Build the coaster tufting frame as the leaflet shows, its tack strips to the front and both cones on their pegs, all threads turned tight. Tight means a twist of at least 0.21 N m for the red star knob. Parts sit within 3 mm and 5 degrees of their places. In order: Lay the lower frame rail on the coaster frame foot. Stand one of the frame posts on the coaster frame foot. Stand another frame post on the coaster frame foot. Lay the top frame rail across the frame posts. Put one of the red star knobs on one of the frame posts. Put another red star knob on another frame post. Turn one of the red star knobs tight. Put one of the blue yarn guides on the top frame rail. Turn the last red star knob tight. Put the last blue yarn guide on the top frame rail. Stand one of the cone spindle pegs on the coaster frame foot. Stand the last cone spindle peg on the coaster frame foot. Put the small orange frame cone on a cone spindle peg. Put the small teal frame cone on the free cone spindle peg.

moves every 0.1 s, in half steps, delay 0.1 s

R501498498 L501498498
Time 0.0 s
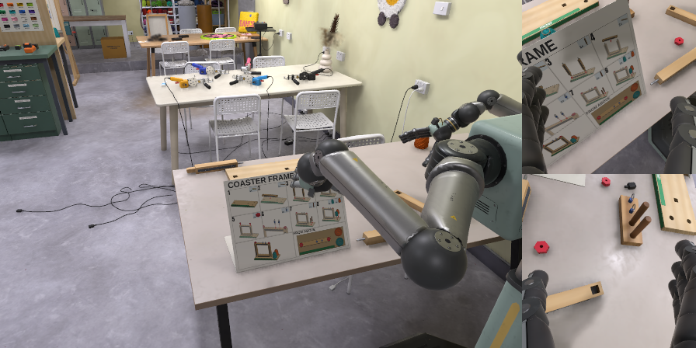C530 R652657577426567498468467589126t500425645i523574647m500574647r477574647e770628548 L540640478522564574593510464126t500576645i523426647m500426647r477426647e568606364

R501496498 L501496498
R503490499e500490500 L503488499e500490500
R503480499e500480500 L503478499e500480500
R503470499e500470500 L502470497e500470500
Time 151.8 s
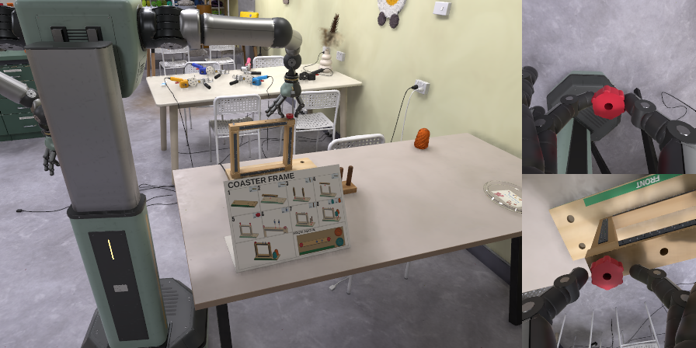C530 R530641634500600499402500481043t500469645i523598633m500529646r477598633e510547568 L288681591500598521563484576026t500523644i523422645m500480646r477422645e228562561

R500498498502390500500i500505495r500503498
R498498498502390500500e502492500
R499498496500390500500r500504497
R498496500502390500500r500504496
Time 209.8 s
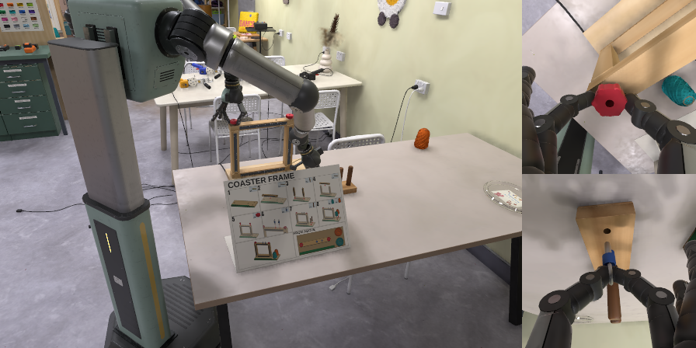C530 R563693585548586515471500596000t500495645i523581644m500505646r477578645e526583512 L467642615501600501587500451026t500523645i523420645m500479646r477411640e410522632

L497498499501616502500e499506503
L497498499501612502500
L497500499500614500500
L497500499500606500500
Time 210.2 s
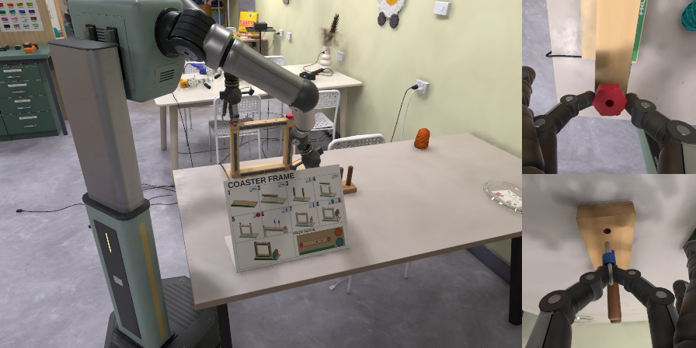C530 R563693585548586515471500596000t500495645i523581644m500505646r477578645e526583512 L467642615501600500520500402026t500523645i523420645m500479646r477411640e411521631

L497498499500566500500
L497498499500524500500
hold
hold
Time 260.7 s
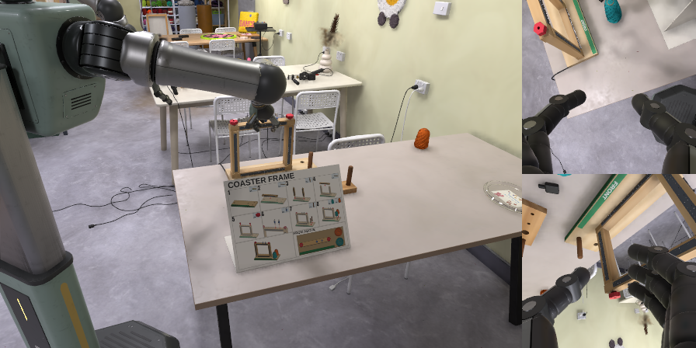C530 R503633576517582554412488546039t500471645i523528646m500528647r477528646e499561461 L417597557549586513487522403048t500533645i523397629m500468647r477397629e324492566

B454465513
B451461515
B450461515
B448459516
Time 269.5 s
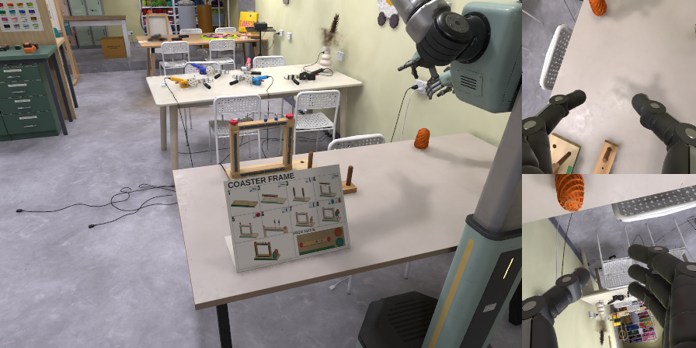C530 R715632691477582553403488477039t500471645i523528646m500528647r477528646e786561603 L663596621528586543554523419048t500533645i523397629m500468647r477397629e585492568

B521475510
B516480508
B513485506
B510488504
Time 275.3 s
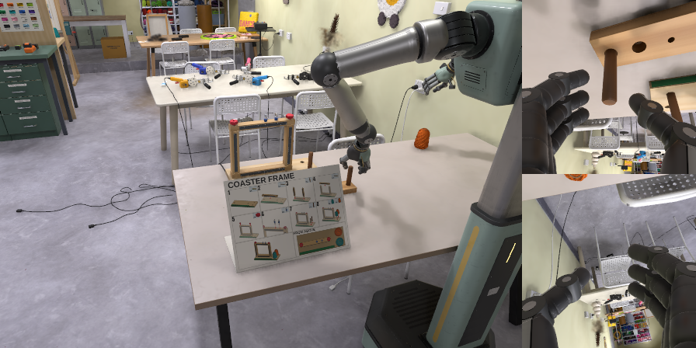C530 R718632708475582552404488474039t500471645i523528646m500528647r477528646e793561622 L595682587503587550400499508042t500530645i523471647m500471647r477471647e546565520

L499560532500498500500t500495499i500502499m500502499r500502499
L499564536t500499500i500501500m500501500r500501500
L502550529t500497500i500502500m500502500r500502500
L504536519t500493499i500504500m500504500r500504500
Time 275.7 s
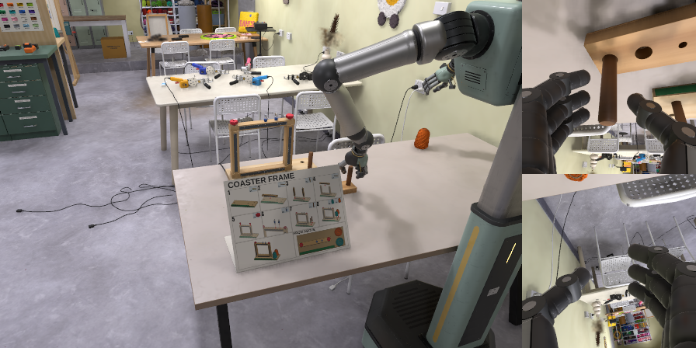C530 R718632708475582552404488474039t500471645i523528646m500528647r477528646e792561622 L595692592503587550400499507038t500528645i523473646m500472646r477472646e549572528

L502524511t500499500i500500501m500500501r500500501
L500512504t500501500i500499500m500500501r500500501
Li500499500m500499500r500499500
hold
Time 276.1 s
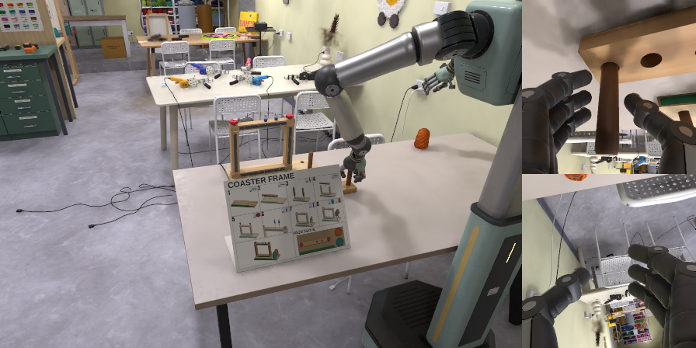C530 R718632708475582552404488474039t500471645i523528646m500528647r477528646e793561622 L595698595503587550400499507035t500526644i523474647m500474647r477473647e552577532

hold
Lt500499500i500502500m500502500r500502500
Lt500495500i500505500m500506500r500506500
L501498498t500492500i500508500m500509500r500509500
Lt500489500i500510500m500511500r500511500
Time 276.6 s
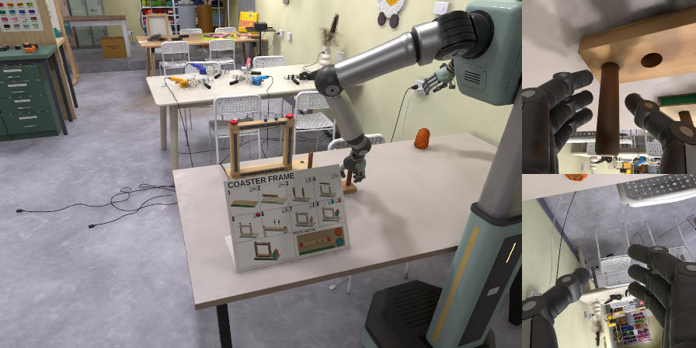C530 R718632708475582552404488474039t500471645i523528646m500528647r477528646e793561622 L595698596503587550400499507031t500525644i523476647m500477647r477477647e552577532

Lt500499500i500501500m500501500r500501500
Lt500495499i500503499m500503499r500503499
Lt500501500i500502500m500501500r500502500
Li500505500m500501500r500504500
hold
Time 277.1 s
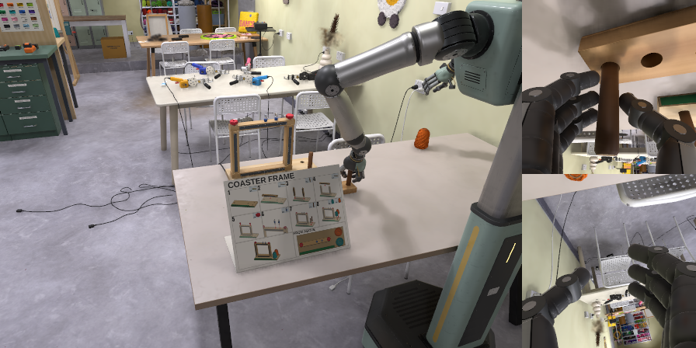C530 R718632708475582552404488474039t500471645i523528646m500528647r477528646e793561622 L595698596503587550400499507019t500519644i523482646m500482646r477483646e552577532

Lt500496499i500500499m500502499r500501499
Lt500491497i500502498m500505498r500503498
Lt500487496i500504498m500507498r500505498
L501498498t500491497i500503499r500503499
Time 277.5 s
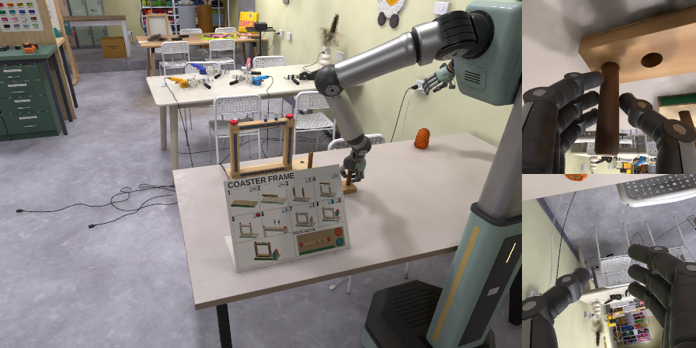C530 R718632708475582552404488474039t500471645i523528646m500528647r477528646e793561622 L595698596503587550400499507018t500518644i523485645m500483646r477486646e552577532

L501490498m500508498
L499480497i500502500m500511497r500501500
L498470499t500493498e492480499
L499464497r500502500
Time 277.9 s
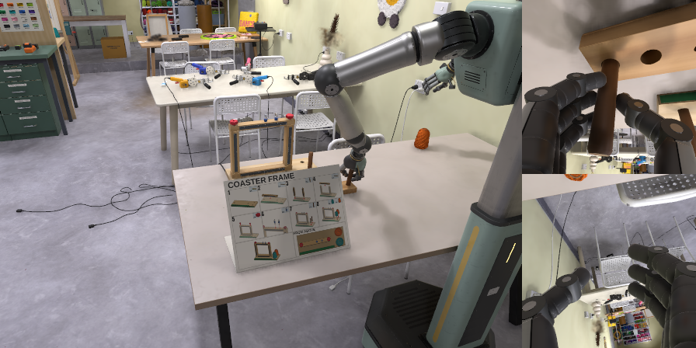C530 R718632708475582552404488474039t500471645i523528646m500528647r477528646e793561622 L595696596503587550400499507016t500515643i523488645m500481647r477489645e551575531

L501454498i500501500m500512496
L501450496t500492497i500501500m500513496r500502500
L501466498
L501488498i500501500
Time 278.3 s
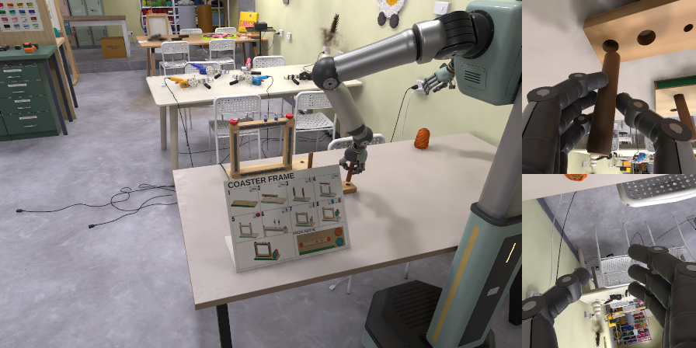C530 R718632708475582552404488474039t500471645i523528646m500528647r477528646e793561622 L595687596503587550400499507016t500515644i523490645m500482647r477491645e548569528

hold
hold
L492458510500494500500
L481416523498484499500t500493498
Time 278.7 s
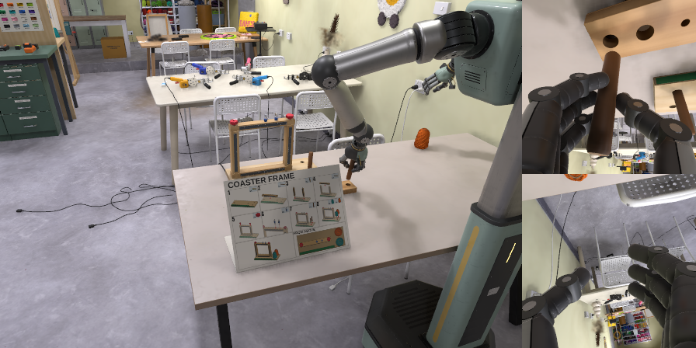C530 R718632708475582552404488474039t500471645i523528646m500528647r477528646e793561622 L595686596503587550400499507016t500515644i523491645m500482647r477492645e548569528

L467398537499476497500
L455396549501472498500t500494498e487450495
L441412565501468498500e494460517
L431432581501462498500t500494498i500499500m500511496r500499500e497474535
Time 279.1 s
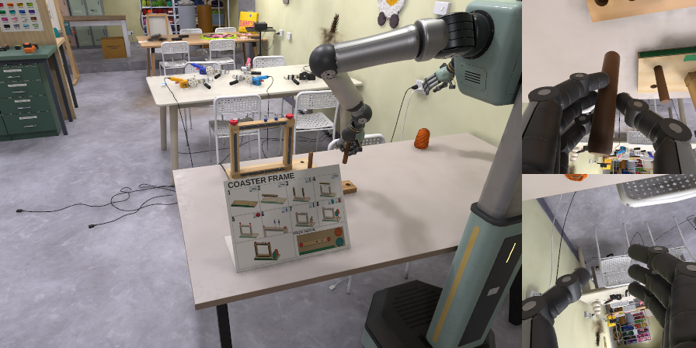C530 R718632708475582552404488474039t500471645i523528646m500528647r477528646e793561622 L589666603496587550400501491016t500515644i523491645m500482647r477492645e545559524

L425460589501460496500e505490553
L421480594501460496500t500495498e510496568
L419500593501458496500
L423516590501460498500
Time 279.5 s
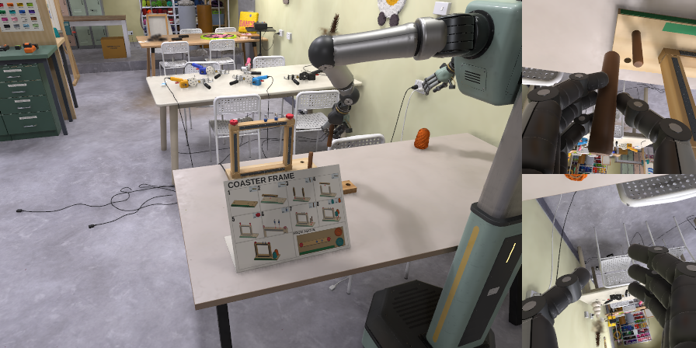C530 R718632708475582552404488474039t500471645i523528646m500528647r477528646e792561622 L572657622485587548407504463016t500515644i523490645m500482647r477491645e545555533

L431542581501462498500
L441566570503464497500t500493498i500501500m500512496
L457594550503466497500e550558577
L476608529503472499500e556566566
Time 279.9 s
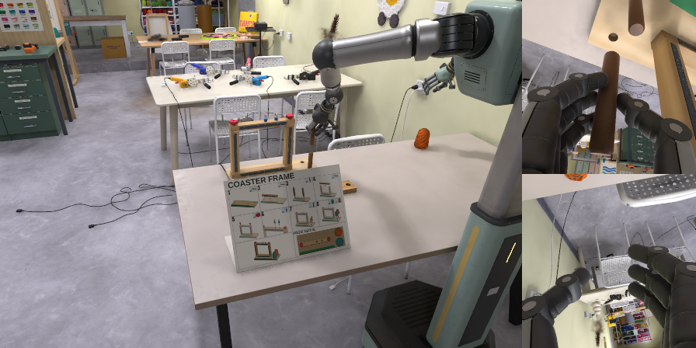C530 R718632708475582552404488474039t500471645i523528646m500528647r477528646e793561622 L556666640474587542422506438016t500515644i523490645m500482647r477491645e552562550

L491600514502480501500e552564548
L497580503502486501500e545556534
L499544497t500494498i500499500m500511496
L500514496i500499501m500510497
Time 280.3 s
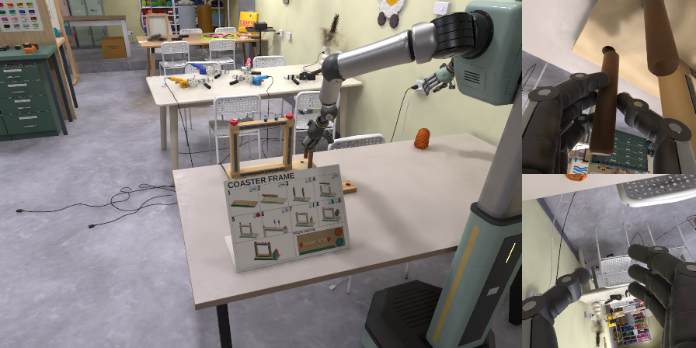C530 R718632708475582552404488474039t500471645i523528646m500528647r477528646e793561622 L552687645467587537434507425016t500515644i523491645m500482647r477491645e562575561

L501500496502500501500t500495499
Lm500511497
Lt500496499r500499501
L499500502i500499500m500509497
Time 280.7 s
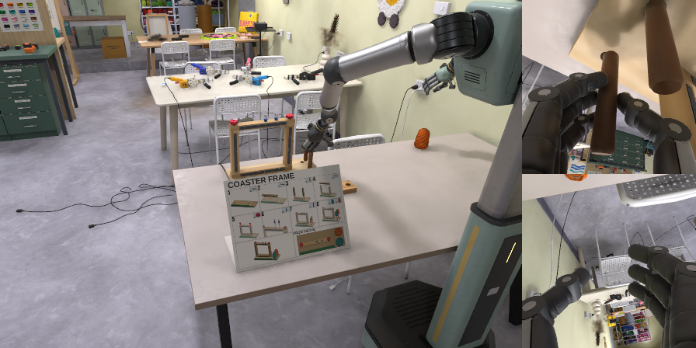C530 R718632708475582552404488474039t500471645i523528646m500528647r477528646e793561622 L552689645467586538434508425016t500516645i523490645m500482647r477491645e563576561

L493502512497500501500t500497499m500508497r500498501
L489504524495500502500t500498499i500498501m500507498
L491506524495500502500m500506498r500498500
L494510517t500498499
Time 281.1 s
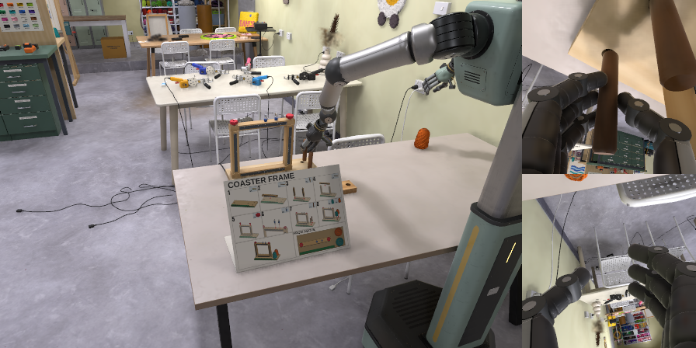C530 R718632708475582552404488474039t500471645i523528646m500528647r477528646e793561622 L550690648466587536434506425017t500517645i523489646m500483647r477490646e566577564

L498512506t500497499i500499500m500507498
L498510499t500496498
L499510497t500495498i500501499m500508497r500501500
L500510496t500494498
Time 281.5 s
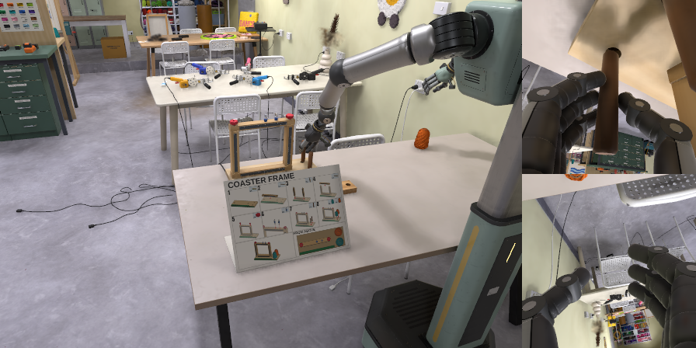C530 R718632708475582552404488474039t500471645i523528646m500528647r477528646e793561622 L549692651466587535434505425017t500517645i523487646m500483647r477488646e569579567

L501510496t500493498i500502499m500509497r500502500
L501508498t500492497
hold
Lt500493498
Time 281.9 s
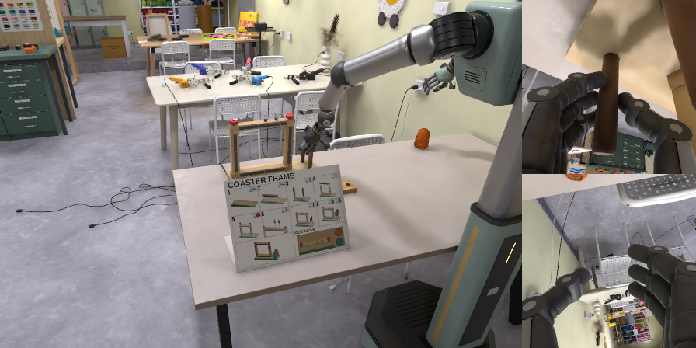C530 R718632708475582552404488474039t500471645i523528646m500528647r477528646e793561622 L549695651466587535434505425016t500516645i523489645m500483647r477490646e571581568

Lt500494498
hold
Lt500495498m500508497
hold
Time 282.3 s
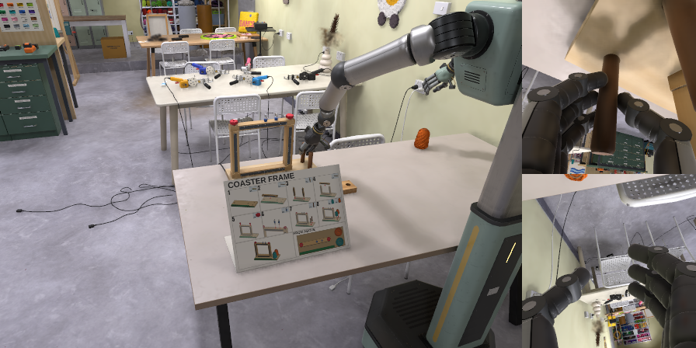C530 R718632708475582552404488474039t500471645i523528646m500528647r477528646e793561622 L549695650466587535434505425016t500516645i523489645m500483647r477490646e571581568

L500502500498500499500t500496499i500499500
L500512500497500497500m500509497
L501516498497500497500
L501514496
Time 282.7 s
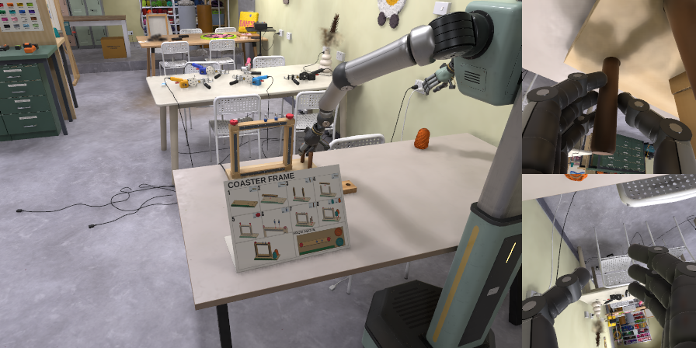C530 R718632708475582552404488474039t500471645i523528646m500528647r477528646e793561622 L549697651467588534434504425016t500516645i523489645m500483647r477490646e573582569

L501508498
hold
hold
hold
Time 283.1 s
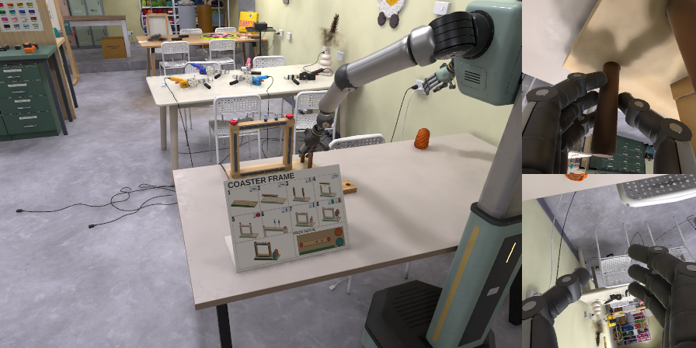C530 R719632708475582552404488474039t500471645i523528646m500528647r477528646e793561622 L549699651467588534434504425016t500517645i523488645m500483647r477490646e575584570

Lt500496499m500506498
Lt500499500m500502500
Lt500501500m500499500
Li500499500r500499500
Lt500501500i500498500m500499500r500498500
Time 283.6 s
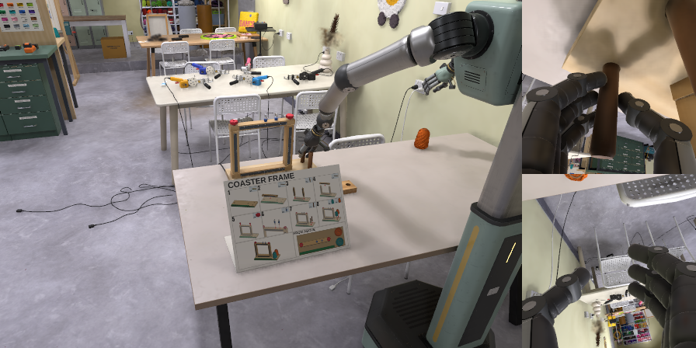C530 R718632708475582552404488474039t500471645i523528646m500528647r477528646e793561622 L549699651467588533434504425018t500517645i523488645m500482647r477490646e575584570

L501496496t500501500m500499500
L505482491t500504500i500496500m500497500r500496500
L509466486t500507500i500492501m500494500r500491501
L517446479t500509500i500489501m500492500r500487501e458462480
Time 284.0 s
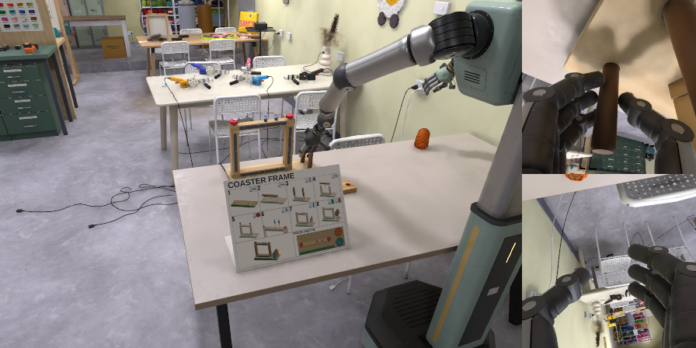C530 R718632708475582552404488474039t500471645i523528646m500528647r477528646e793561622 L550697650467588533434504425022t500520645i523485645m500480647r477487646e573583569

L528432470501500498500t500509500i500489501m500492500r500487501e451454473
L550428470505502493500m500495499r500491500e451456466
L573432472509504488500i500495500m500498499r500495500
L592446477511506483500
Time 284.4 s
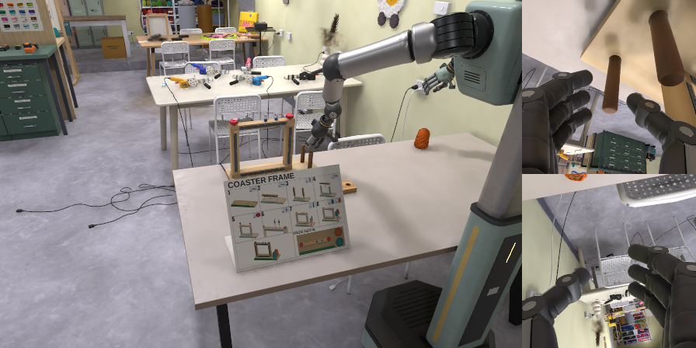C530 R718632708475582552404488474039t500471645i523528646m500528647r477528646e793561622 L559683645470588536434508426039t500529645i523474646m500472647r477474647e562574562

L603460483512506479500
L608468487511506476500
L607472489510508474500e495498492
L602474492507506477500
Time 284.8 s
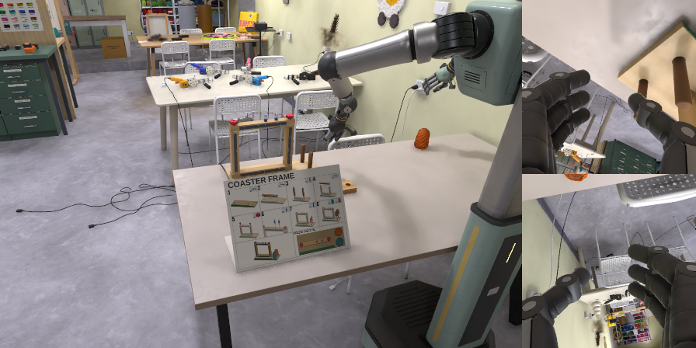C530 R718632708475582552404488474039t500471645i523528646m500528647r477528646e793561622 L582674642486588545433525430040t500530645i523472646m500472646r477473647e557571554

L593478493503504482500
L558486494
hold
hold
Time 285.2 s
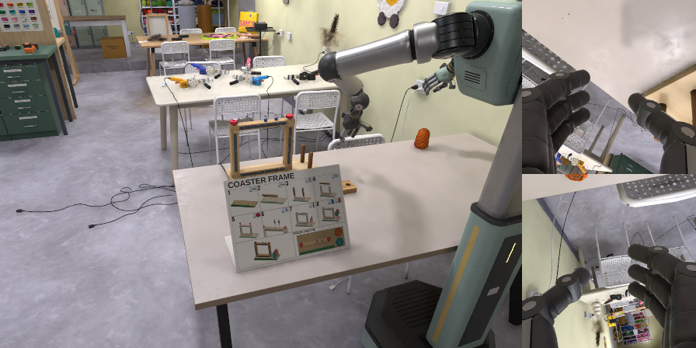C530 R719632708475582552404488474039t500471645i523528646m500528647r477528646e793561622 L598671641496588547434533432040t500530645i523472646m500472646r477473647e557571555

hold
L499498497
R502504494t500498500i500502500m500502500r500502500
R511540487499500497500t500495500i500505500m500505500r500506500 L501498498
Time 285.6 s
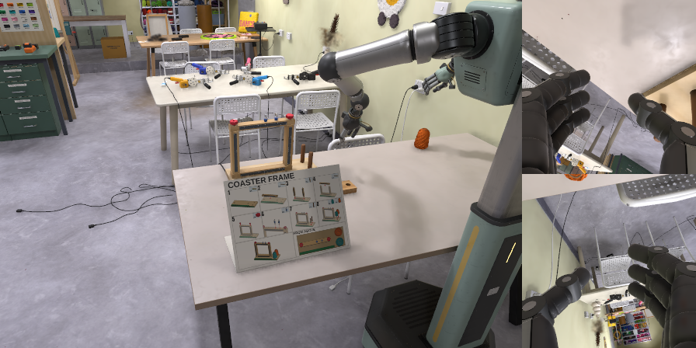C530 R718632708475582552404488474039t500471645i523528646m500528647r477528646e793561622 L597671641496588547434533432040t500530645i523472646m500472646r477473647e557571555

R520580476497498492500t500491500i500508500m500509500r500509500
R524606471495498490500t500489500i500511500m500511500r500511500
R526612471494498487500t500488500i500512500m500512500r500511500
R523618473492498486500t500487500i500512500m500512500r500512500
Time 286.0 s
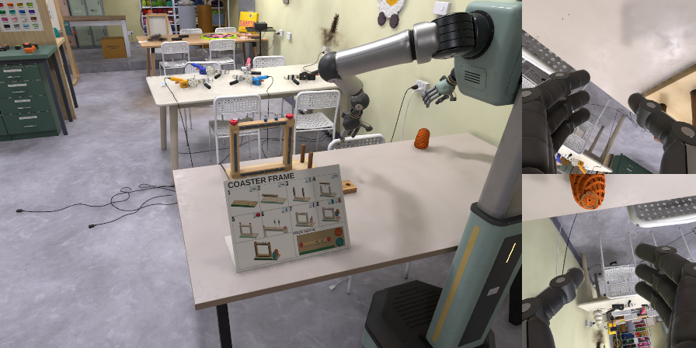C530 R723651704480585549404493473057t500462645i523537646m500537647r477537647e793566621 L597671641496588547434533432040t500530645i523472646m500472646r477473647e557571555

R520616480494498487500t500487500i500512500m500512500r500512500e465538508
R515600489495498490500t500487500i500512500m500511500r500512500
R508576497497498492500i500508500
R503540499
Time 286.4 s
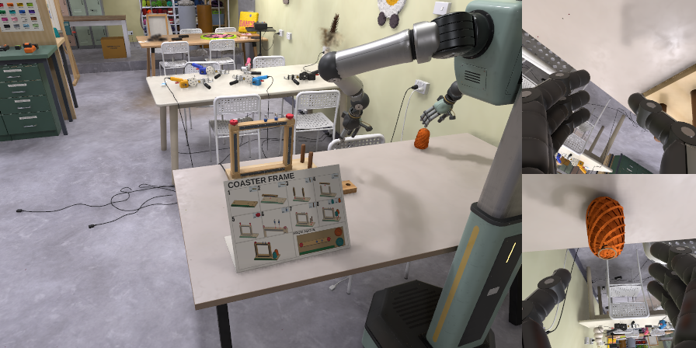C530 R727674701487589544404500471085t500448645i523551647m500551647r477551647e787574621 L597671641496588547434533432040t500530645i523472646m500472646r477473647e557571555

R501510498
hold
hold
R501498498
